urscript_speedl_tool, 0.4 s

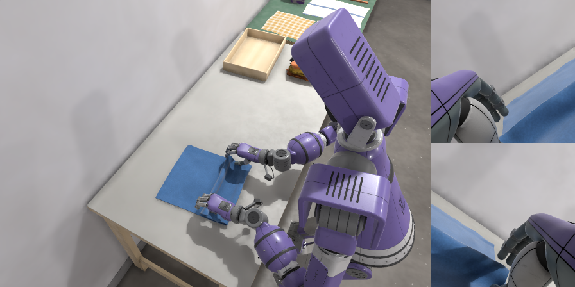R 68 1051 758, -53 81 26, -73 -59 35, 37, tips 15 22 123, 21 73 125, 4 73 125, -13 72 122. L -38 1052 538, -53 81 25, 73 58 -35, 41, tips 15 -18 124, 21 -74 125, 4 -73 125, -13 -73 121. Base. Camera 1091, 0 78 63, 100 0 0

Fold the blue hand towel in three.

speedl(in_tool([0.000, 0.002, -0.003, 0.00, 0.00, 0.00]), a=5) # right
rq_move(157) # right
set_thumb([-0.003, -0.026, 0.005]) # right
set_index([0.000, 0.007, 0.000]) # right
set_middle([0.000, 0.001, 0.000]) # right
set_ring([0.000, 0.009, 0.000]) # right
speedl(in_tool([0.000, -0.003, -0.004, 0.00, 0.00, 0.00]), a=5) # left
rq_move(154) # left
set_thumb([0.000, -0.010, 0.002]) # left
set_index([0.000, 0.000, 0.000]) # left
set_middle([0.000, 0.000, 0.000]) # left
set_ring([0.000, 0.000, 0.000]) # left
set_base([0.000, 0.000, 0.000])
